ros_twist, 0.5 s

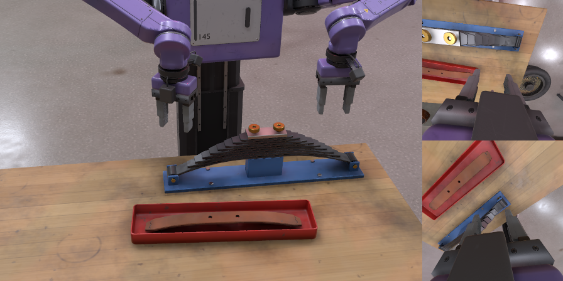R 420 -182 228, -1 0 -100, -55 -84 0, 54. L 440 207 243, 0 1 -100, 14 99 0, 54. Base. Camera 1517 -308 894, -82 16 -55, 19 98 0

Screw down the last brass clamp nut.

finished: true
